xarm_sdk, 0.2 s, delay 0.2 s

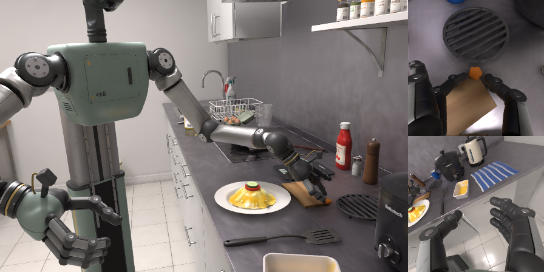R 661 -345 227, 63 64 -44, 59 -76 -25, 53, tips 0 -36 145, 23 34 147, 0 35 147, -23 35 146. L 692 425 34, 61 26 -75, 36 -93 -4, 30, tips 0 25 145, 23 -96 135, 0 -23 147, -23 -101 131. Base. Camera 1161 -569 531, -70 67 -25, 70 71 -5
right.set_servo_cartesian([661.4, -344.5, 226.8, -150.1, -59.5, 11.5])
right.set_gripper_position(356)
right.move_thumb(0.0, -35.7, 144.7)
right.move_index(23.0, 34.1, 146.8)
right.move_middle(0.0, 34.9, 146.7)
right.move_ring(-23.0, 34.8, 146.4)
left.set_servo_cartesian([691.9, 424.9, 33.8, -177.3, -41.5, 19.4])
left.set_gripper_position(203)
left.move_thumb(0.0, 24.6, 144.9)
left.move_index(23.0, -96.3, 134.6)
left.move_middle(0.0, -23.3, 146.6)
left.move_ring(-23.0, -101.2, 130.5)
base.move(0.0, 0.0, 0.0)

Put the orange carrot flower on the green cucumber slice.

right.set_servo_cartesian([661.5, -344.1, 226.4, -150.1, -59.5, 11.5])
right.set_gripper_position(357)
right.move_index(23.0, 34.5, 146.8)
right.move_middle(0.0, 35.3, 146.6)
right.move_ring(-23.0, 34.7, 146.4)
left.set_servo_cartesian([701.1, 430.2, 32.9, -177.9, -41.2, 7.5])
left.set_gripper_position(236)
left.move_thumb(0.0, 26.6, 144.8)
left.move_index(23.0, -101.0, 130.2)
left.move_middle(0.0, -24.6, 146.6)
left.move_ring(-23.0, -103.6, 128.2)
